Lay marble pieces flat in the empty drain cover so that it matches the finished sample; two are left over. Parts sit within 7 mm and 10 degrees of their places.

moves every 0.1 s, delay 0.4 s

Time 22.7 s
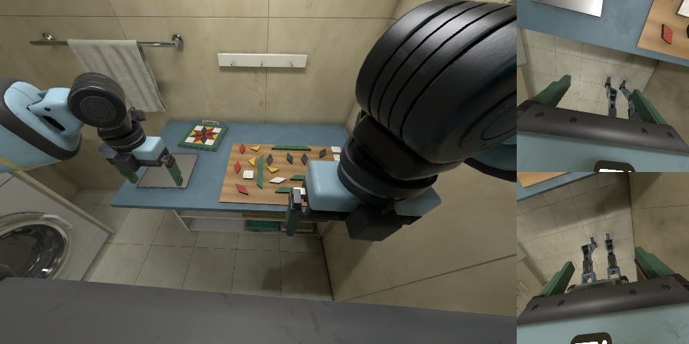C549 R530565280500600500600500493110e605524290 L437590325500600500600500494110e374545281

hold
R498504504
R496510509
R492519517
R489527525
R487532528
R486533529
R486534530
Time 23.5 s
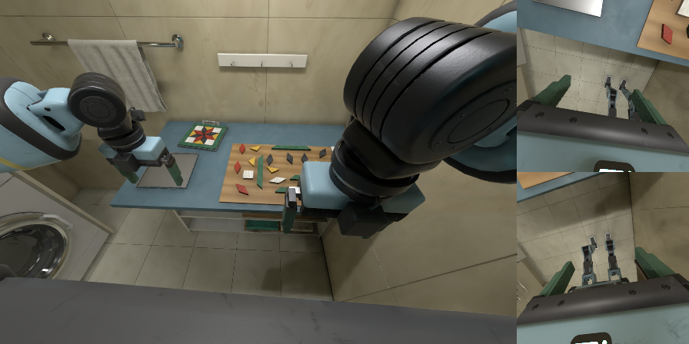C549 R527571286500600500600500493110e604527292 L437590325499600500600501494110e374545281

R487534530
R487533530
R486533530501500500500
R487531528e484514506
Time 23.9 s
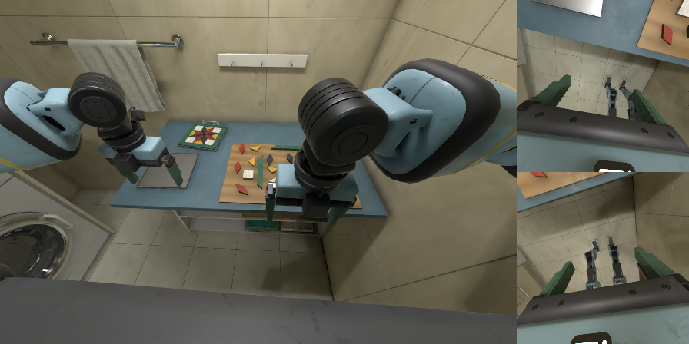C549 R522584297500600499600500493110e599537296 L437590325499600500600501494110e374545281

R488528526e485511505
R491523521
R494515514
R497508507
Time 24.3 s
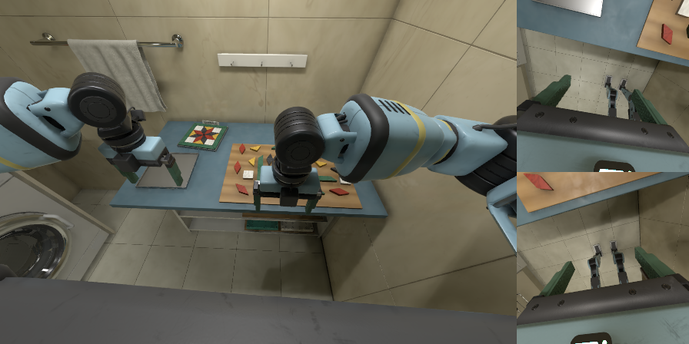C549 R516598310500600499600500493110e593545298 L437590325499600500600501494110e374545281

R498503503
hold
hold
hold
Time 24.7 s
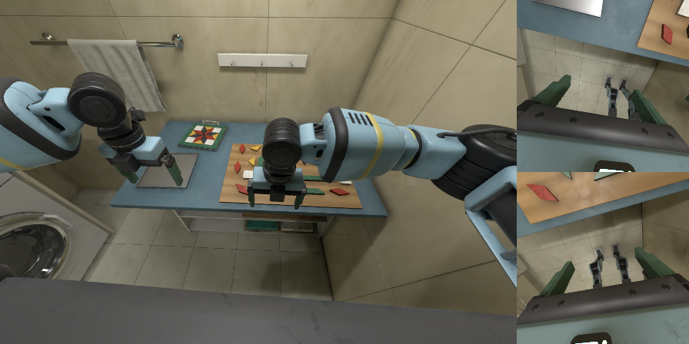C549 R513606316500600500600500493110e589548300 L437590325499600500600501494110e374545281

B503502503
B509506512
B517513524
B526520536
B534526546
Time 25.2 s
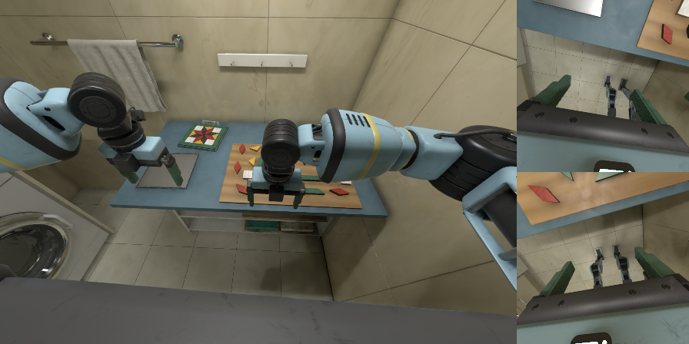C549 R513606317500600500600500493110e588548300 L437589325499600500600501494110e374545282

B540530554
B543534560
B545537564
B547538565
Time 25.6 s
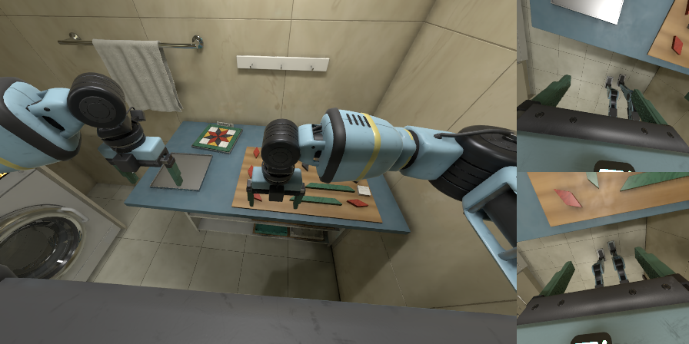C548 R513606317499600500600501493110e588548300 L437589325499600500600501494110e374545282

B546536564
B544534561
B540532556
B534527548
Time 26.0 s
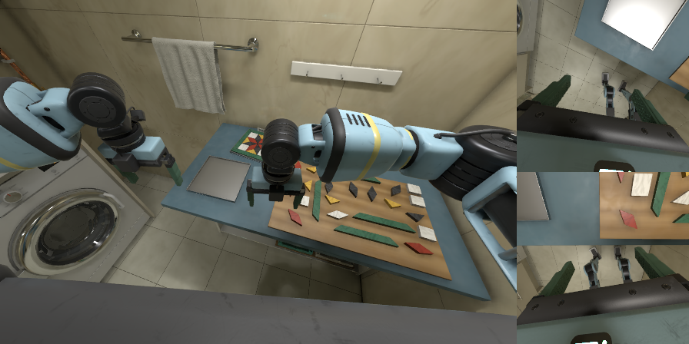C549 R513606317500600500600500493110e593548294 L437590325500600500600500494110e378545281

B528522539
B521516529
B512509517
hold
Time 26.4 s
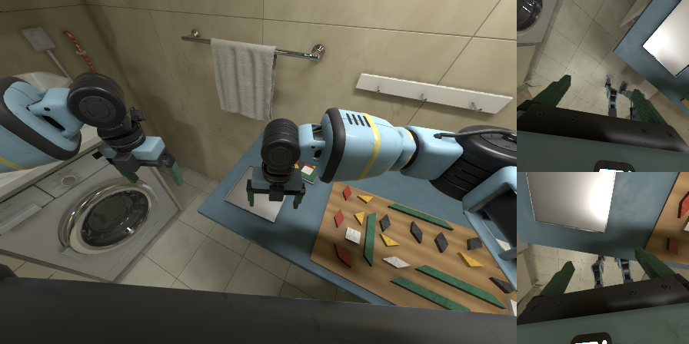C549 R513606316500600500600500493110e592548296 L437590325500600500600500494110e377545281

hold
hold
hold
hold
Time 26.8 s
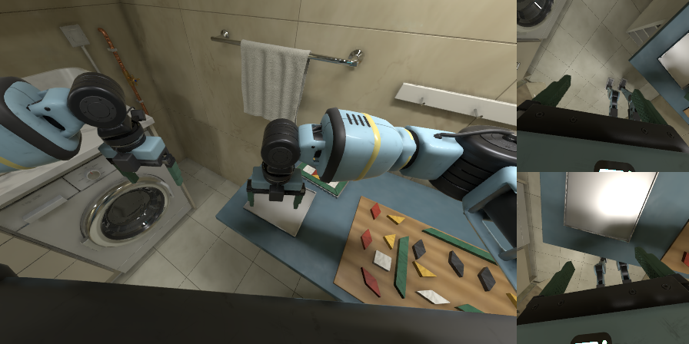C549 R513606316500600500600500493110e589548299 L437590325500600500600500494110e375545281

hold
hold
R509501496500504500460
R519504493500508500460
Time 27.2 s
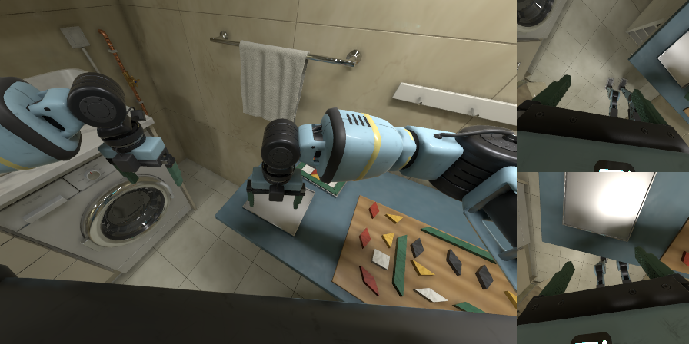C549 R513606316500600500600500493110e589548300 L437590325500600500600500494110e374545281

R532506490500513500460
R542508486500517500460
R546508483500518500463
R546508482500519500500e543501475
